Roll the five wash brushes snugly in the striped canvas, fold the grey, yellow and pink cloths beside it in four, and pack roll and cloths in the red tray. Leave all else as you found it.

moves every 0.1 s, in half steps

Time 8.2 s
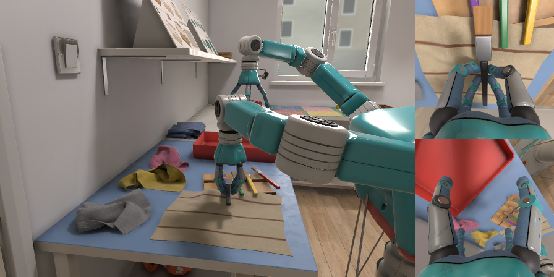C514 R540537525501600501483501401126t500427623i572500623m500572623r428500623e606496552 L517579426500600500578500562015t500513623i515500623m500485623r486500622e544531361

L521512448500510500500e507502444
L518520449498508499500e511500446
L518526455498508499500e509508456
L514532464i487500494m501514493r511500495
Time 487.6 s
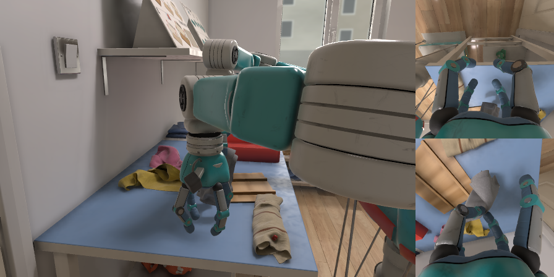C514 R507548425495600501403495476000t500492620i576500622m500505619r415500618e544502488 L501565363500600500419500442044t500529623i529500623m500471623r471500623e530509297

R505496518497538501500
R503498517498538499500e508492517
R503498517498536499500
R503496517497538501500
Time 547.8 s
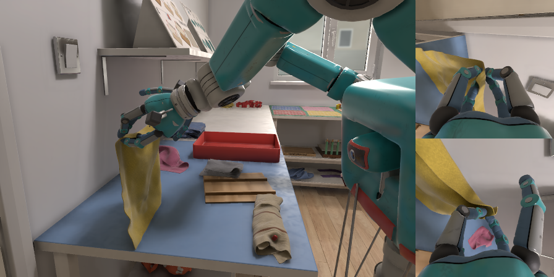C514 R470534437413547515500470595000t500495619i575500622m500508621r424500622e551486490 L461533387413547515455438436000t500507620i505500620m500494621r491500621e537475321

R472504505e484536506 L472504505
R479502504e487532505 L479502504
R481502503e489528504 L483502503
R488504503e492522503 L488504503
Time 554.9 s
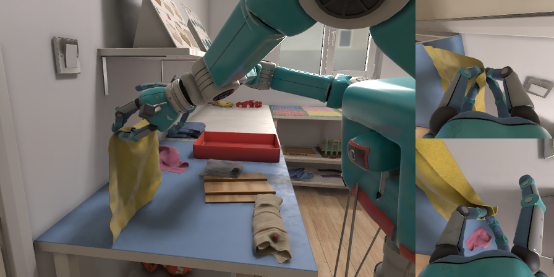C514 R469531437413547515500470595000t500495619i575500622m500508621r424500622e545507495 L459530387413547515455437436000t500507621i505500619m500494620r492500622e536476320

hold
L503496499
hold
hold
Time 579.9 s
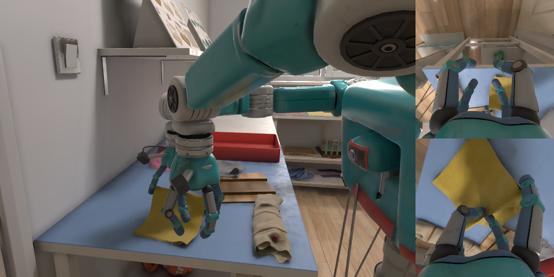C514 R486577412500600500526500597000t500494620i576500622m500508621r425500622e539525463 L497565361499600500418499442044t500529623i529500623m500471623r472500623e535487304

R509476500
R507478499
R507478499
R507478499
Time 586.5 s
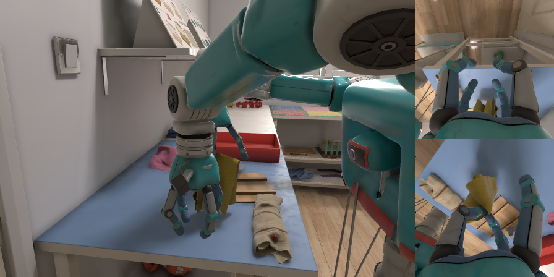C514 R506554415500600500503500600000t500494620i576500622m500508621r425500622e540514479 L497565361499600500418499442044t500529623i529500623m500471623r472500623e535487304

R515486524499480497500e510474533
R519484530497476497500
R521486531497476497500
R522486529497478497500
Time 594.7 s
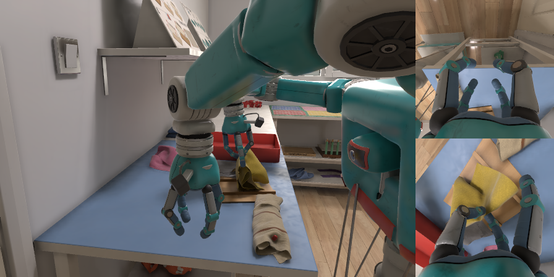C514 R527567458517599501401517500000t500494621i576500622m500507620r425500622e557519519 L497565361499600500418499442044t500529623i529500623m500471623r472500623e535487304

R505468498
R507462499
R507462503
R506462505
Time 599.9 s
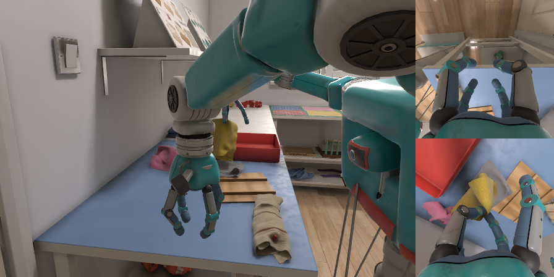C514 R518549502500600500483500401000t500494621i576500622m500507620r425500622e581509536 L497565361499600500418499442044t500529623i529500623m500471623r472500623e535487304

hold
hold
hold
hold
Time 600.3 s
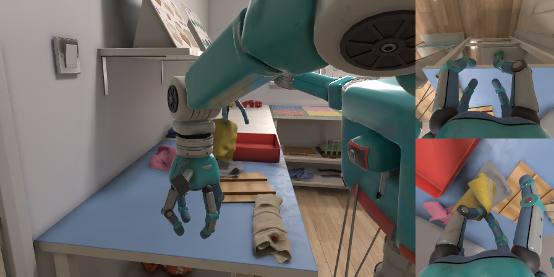C514 R518549502500600500483500401000t500494621i576500622m500507620r425500622e581509536 L497565361499600500418499442044t500529623i529500623m500471623r472500623e535487304

hold
hold
hold
hold
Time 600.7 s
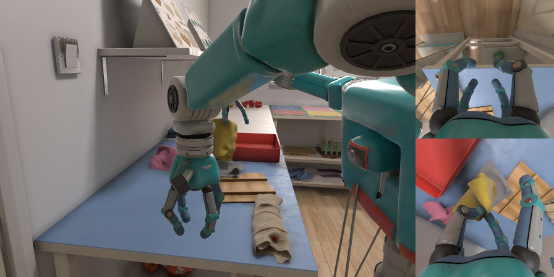C514 R518549502500600500483500401000t500494621i576500622m500507620r425500622e581509536 L497565361499600500418499442044t500529623i529500623m500471623r472500623e535487304

hold
hold
hold
hold
hold
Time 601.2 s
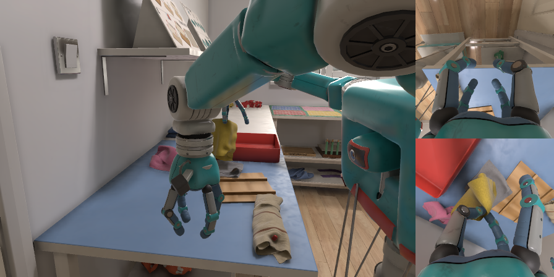C514 R518549502500600500483500401000t500494621i576500622m500507620r425500622e581509536 L497565361499600500418499442044t500529623i529500623m500471623r472500623e535487304

hold
R502504496503498499500
R501510492e498500499
R501514487503496499500e496500498
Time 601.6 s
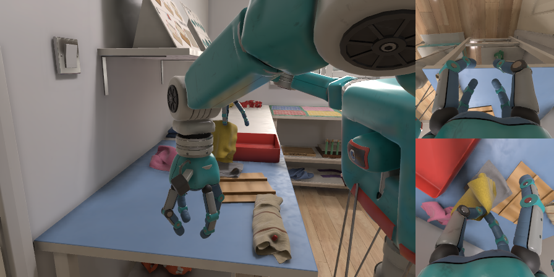C514 R518550501500600501484501401000t500494621i576500622m500507620r425500622e580510536 L497565361499600500418499442044t500529623i529500623m500471623r472500623e535487304

R502514490502496501500
R502516490502496501500
R502516490504496500500
R502514486504496500500
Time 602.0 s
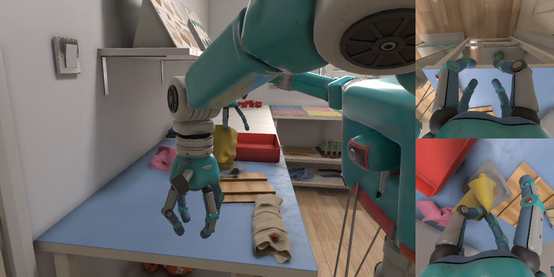C514 R518554499500600504487504401000t500494621i576500622m500507620r425500622e579510536 L497565361499600500418499442044t500529623i529500623m500471623r472500623e535487304

R502514481504494500500
R503514479504494500500
R503514479504494500500
R503514479504492500500
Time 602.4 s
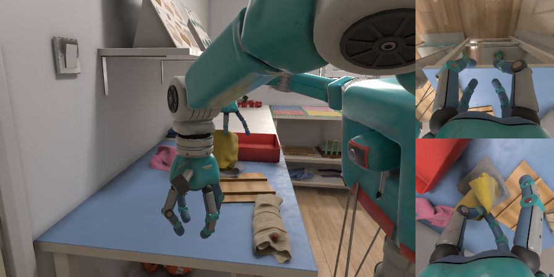C514 R518558495500600507492507401000t500494621i576500622m500507620r425500622e577512534 L497565361499600500418499442044t500529623i529500623m500471623r472500623e535487304

R503512479504492500500
R503512479504494500500
R503512479504494500500
R503512479504494500500
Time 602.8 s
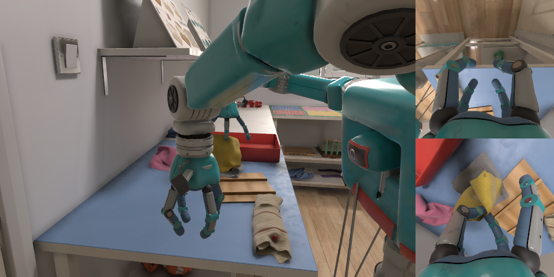C514 R518561491500599510497510401000t500494621i576500622m500507620r425500622e574513533 L497565361499600500418499442044t500529623i529500623m500471623r472500623e535487304

R503512479504494500500
R502514477504494500500
R501514478504496500500
R503514479504496500500
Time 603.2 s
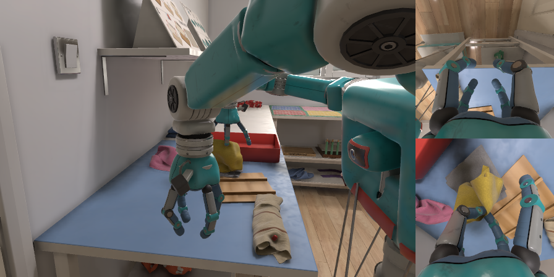C514 R518565486500599514500514401000t500493621i576500622m500507620r425500622e570515531 L497565361499600500418499442044t500529623i529500623m500471623r472500623e535487304

R503512479504496500500
R503512477504494500500
R503512479504496500500
R501508487
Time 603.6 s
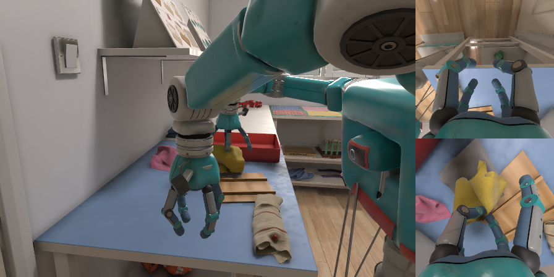C514 R519568482500599517503517402000t500493621i576500622m500507620r425500622e567517528 L497565361499600500418499442044t500529623i529500623m500471623r472500623e535487304

R502500496502498501500
hold
hold
R501498498
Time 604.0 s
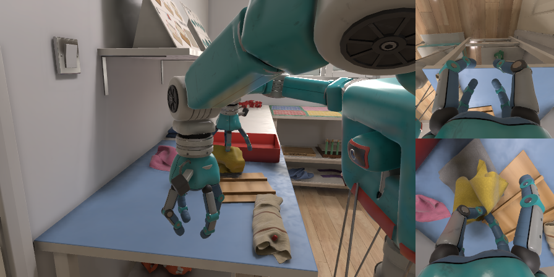C514 R519568482499598518504518402000t500493621i576500622m500507620r425500622e567517528 L497565361499600500418499442044t500529623i529500623m500471623r472500623e535487304

hold
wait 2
R503498499
R502504490
R502510481
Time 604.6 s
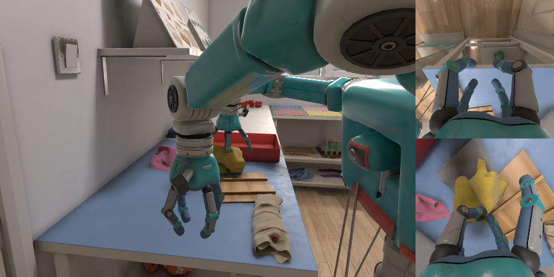C514 R519569481499598518504518402000t500493621i576500622m500507620r425500622e566518527 L497565361499600500418499442044t500529623i529500623m500471623r472500623e535487304

R502512475
R501510474
R502508475499502502500
R502508475
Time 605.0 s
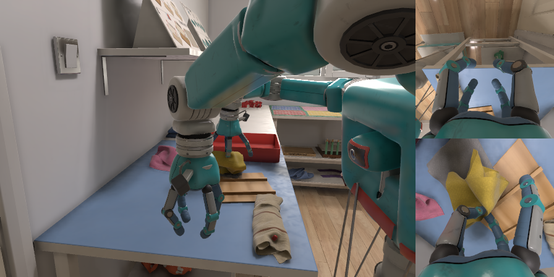C514 R519572475499598517504518402000t500493621i576500622m500507620r425500622e563519525 L497565361499600500418499442044t500529623i529500623m500471623r472500623e535487304

R502508477e488498488
R502506477e485500485
R502504477
R503506477
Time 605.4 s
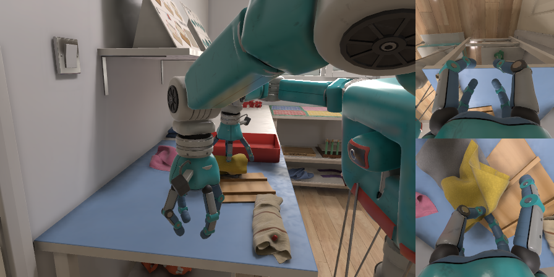C514 R519574470499598517503517402000t500493621i576500622m500507620r425500622e560520522 L497565361499600500418499442044t500529623i529500623m500471623r472500623e535487304

R502504475
R503504473
R503504473
R502504475
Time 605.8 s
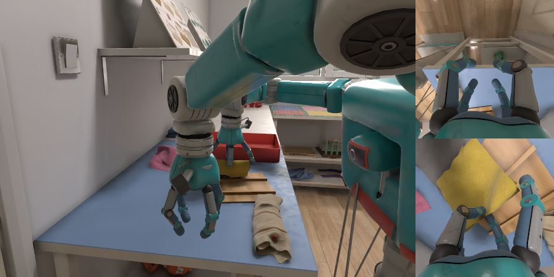C514 R519575465499598517503517402000t500493621i576500622m500507620r425500622e557522519 L497565361499600500418499442044t500529623i529500623m500471623r472500623e535487304

R501502472
R502502475
R503500484
hold
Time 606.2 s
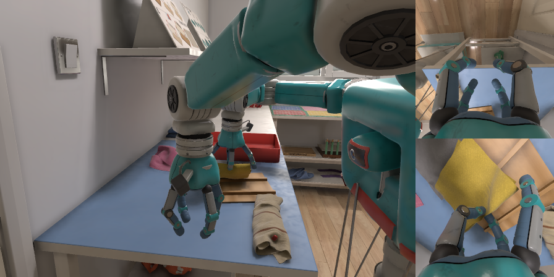C514 R520576460499598518503518402000t500493621i576500622m500507620r425500622e554523515 L497565361499600500418499442044t500529623i529500623m500471623r472500623e535487304

R501498498
hold
R502498496
R501498483498500499500
R497500468496502498500
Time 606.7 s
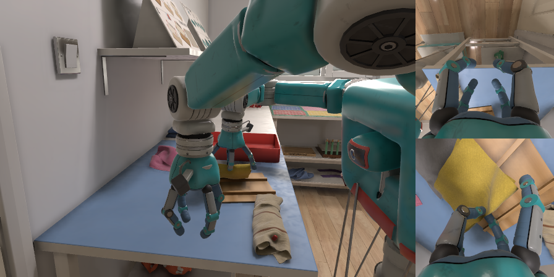C514 R520576459499599517503517402000t500493621i576500622m500507620r425500622e554523514 L497565361499600500418499442044t500529623i529500623m500471623r472500623e535487304

R494500460496506498500
R495500458498506499500
R496500459497506501500
R496500459497508501500
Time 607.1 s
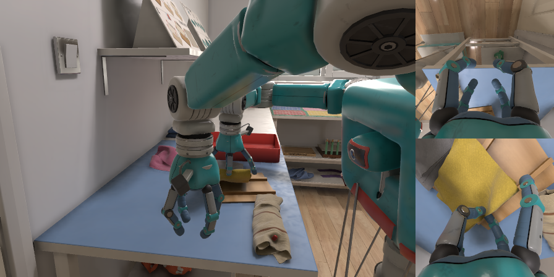C514 R518577450501599515499515401000t500493621i576500622m500507620r425500622e549524508 L497565361499600500418499442044t500529623i529500623m500471623r472500623e535487304

R494500460497508501500
R493500457498506499500
R492498459497506501500
R492498459497508501500
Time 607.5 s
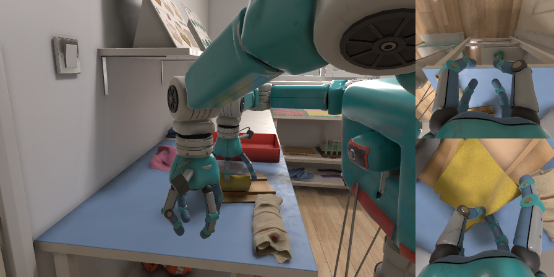C514 R517578441501599514494514401000t500493621i576500622m500507620r425500622e546525501 L497565361499600500418499442044t500529623i529500623m500471623r472500623e535487304

R492498459497508501500
R492500459497508501500
R490498463497508501500
R489498465497508501500
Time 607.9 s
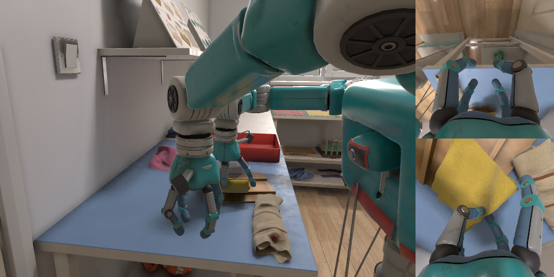C514 R514578432502599512488512401000t500493621i576500622m500507620r425500622e543526493 L497565361499600500418499442044t500529623i529500623m500471623r472500623e535487304

R490498463497506501500
R491498461497506501500
R489498460497506501500e490498463
R489498460497506501500e490494463
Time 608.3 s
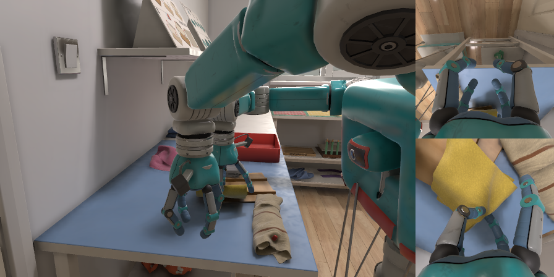C514 R512578424502599510483510402000t500494621i576500622m500507620r425500622e541527486 L497565361499600500418499442044t500529623i529500623m500471623r472500623e535487304

R489498460497506501500
R489498460496504500500
R489498460497504501500
R489498460497504501500
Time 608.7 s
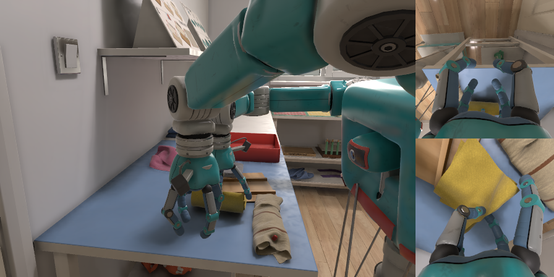C514 R509579416502600508479508403000t500494621i576500622m500507620r425500622e539526478 L497565361499600500418499442044t500529623i529500623m500471623r472500623e535487304

R489498460497504501500
R490498463
R495498478
R499496493
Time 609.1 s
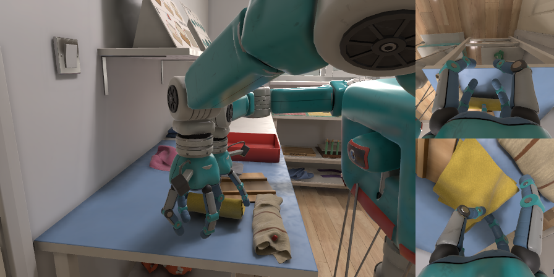C514 R507579408502600507477507403000t500494621i576500622m500507620r425500622e539527470 L497565361499600500418499442044t500529623i529500623m500471623r472500623e535487304

hold
hold
hold
hold
R492498494493512501500
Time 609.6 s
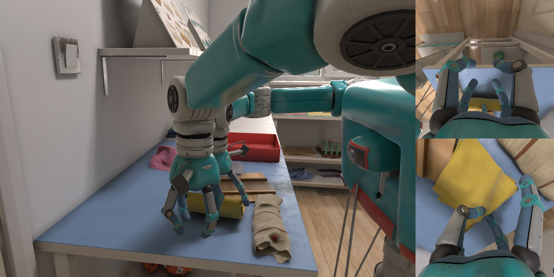C514 R507579408502600507477507403000t500494621i576500622m500507620r425500622e539526470 L497565361499600500418499442044t500529623i529500623m500471623r472500623e535487304

R483498490486524502500
R477498488489528504500
R476498489497526503500
R476496489499526502500
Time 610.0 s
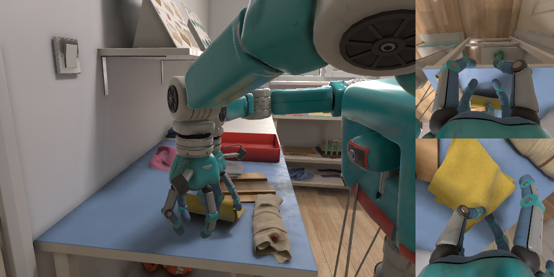C514 R502579406500600500460500408000t500494621i576500622m500507620r425500622e539528469 L497565361499600500418499442044t500529623i529500623m500471623r472500623e535487304

R476496496500530500500
R475498502500532500500
R475498506500532500500
R476496509500534500500
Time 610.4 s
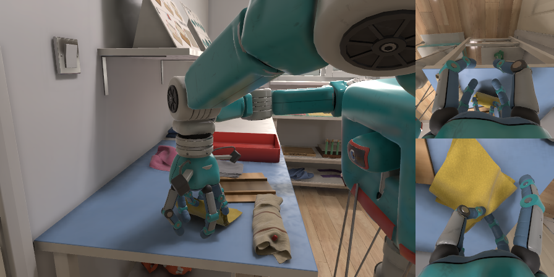C514 R497579406500600500440500420000t500494621i576500622m500507620r425500622e539527466 L497565361499600500418499442044t500529623i529500623m500471623r472500623e535487304

R477496512500536500500
R478496514500536500500
R479498517500536500500
R480498520499536502500
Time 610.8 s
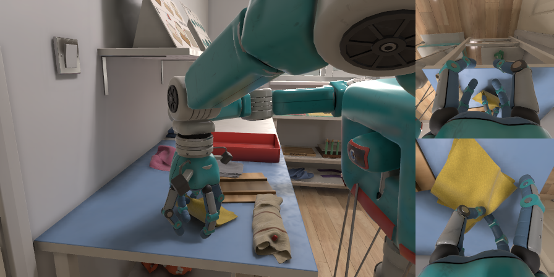C514 R492579409501600500421500438000t500494621i576500622m500507620r425500622e539527464 L497565361499600500418499442044t500529623i529500623m500471623r472500623e535487304

R484498521499536502500e499496508
R485496524500536500500e499492508
R488496523500536500500
R489498524500536500500
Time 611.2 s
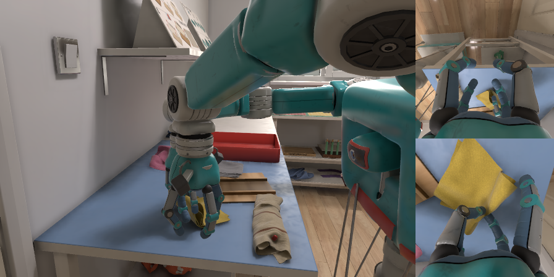C514 R488579414500600500408500462000t500494621i576500622m500507620r425500622e539526466 L497565361499600500418499442044t500529623i529500623m500471623r472500623e535487304

R490496526500536500500
R492496527500536500500
R495498526500536500500
R497498527500536500500
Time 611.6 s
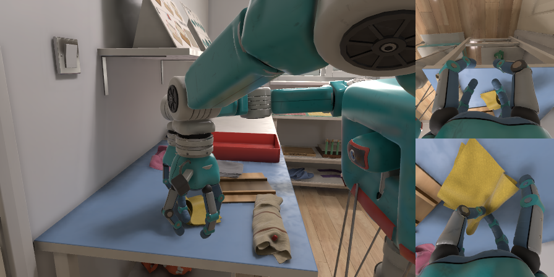C514 R486579419500600500401500488000t500493621i576500622m500507620r425500622e539527470 L497565361499600500418499442044t500529623i529500623m500471623r472500623e535487304

R499496528500536500500
R501496527500536500500
R501496527500536500500
R503498528500536500500
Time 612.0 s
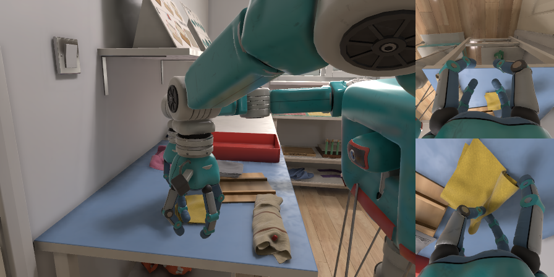C514 R486579425500600500401500515000t500493621i576500622m500507620r425500622e539528475 L497565361499600500418499442044t500529623i529500623m500471623r472500623e535487304

R505498528500536500500
R508496527500534500500
R508496527500536500500e505496528
R510496526500536500500
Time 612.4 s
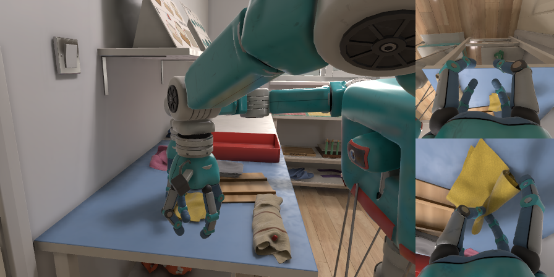C514 R486579431500600500409500540000t500493621i576500622m500507620r425500622e540528481 L497565361499600500418499442044t500529623i529500623m500471623r472500623e535487304

R513496525500536500500
R513498525500536500500
R514496524500536500500
R516496523498536499500
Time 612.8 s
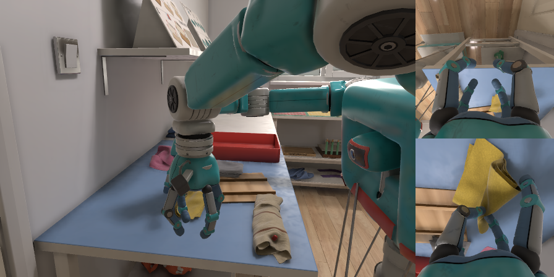C514 R489579437500600500422500563000t500493621i576500622m500507620r425500622e541529487 L497565361499600500418499442044t500529623i529500623m500471623r472500623e535487304

R518496523498536499500
R518496523501536498500
R520496520501534498500
R522496519500534500500
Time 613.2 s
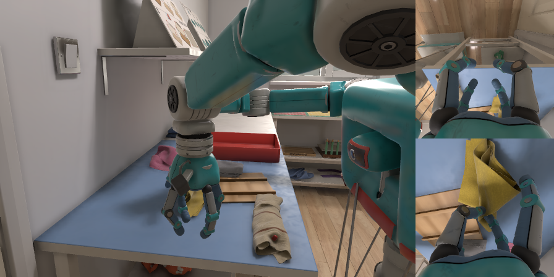C514 R492578441501600500442501581000t500493621i576500622m500507620r425500622e543530493 L497565361499600500418499442044t500529623i529500623m500471623r472500623e535487304

R521496518500534500500
R512496512500522500500
hold
hold
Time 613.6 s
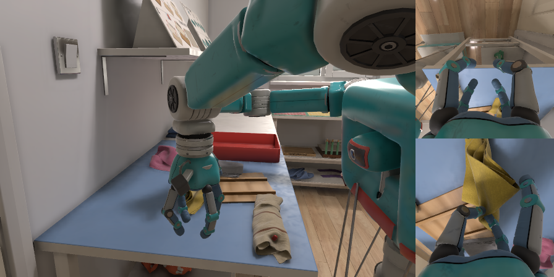C514 R495578444500600500456501590000t500493621i576500622m500507620r425500622e544531497 L497565361499600500418499442044t500529623i529500623m500471623r472500623e535487304

R503496499
hold
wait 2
R502488490500504500500
R504476480500508500500e494484489
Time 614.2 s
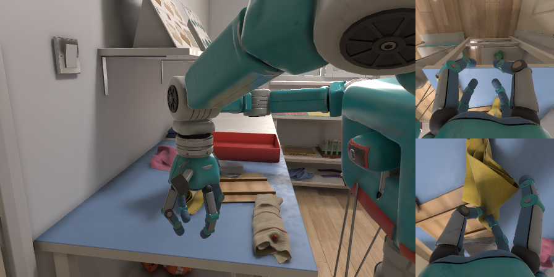C514 R495578443501600500456501590000t500493621i576500622m500507620r425500622e544530497 L497565361499600500418499442044t500529623i529500623m500471623r472500623e535487304

R507470475500510500500
R507470475500512500500
R509472475500512500500
R509472475500510500500
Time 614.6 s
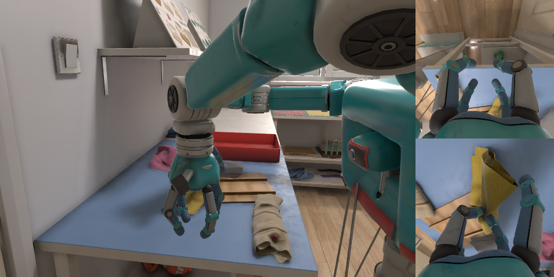C514 R496572438501600500464500593000t500493621i576500622m500507620r425500622e543527493 L497565361499600500418499442044t500529623i529500623m500471623r472500623e535487304

R511472476500510500500
R511470476500512500500
R509472475499510502500
R510472474500510500500
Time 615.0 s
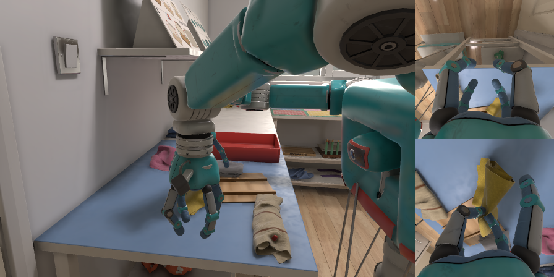C514 R498567433500600500471500596000t500493621i576500622m500507620r425500622e542524490 L497565361499600500418499442044t500529623i529500623m500471623r472500623e535487304

R511472474500510500500
R511474474500512500500
R511476474500512500500
R511474474500510500500
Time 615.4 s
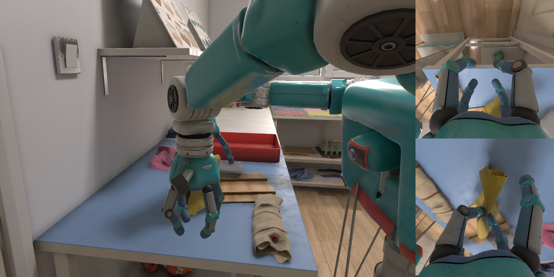C514 R500562427500600500479500598000t500493621i576500622m500507620r425500622e541522486 L497565361499600500418499442044t500529623i529500623m500471623r472500623e535487304

R512474473500510500500
R512476473500510500500e496474481
R511478470500510500500e496464479
R509478471500512500500e498470479
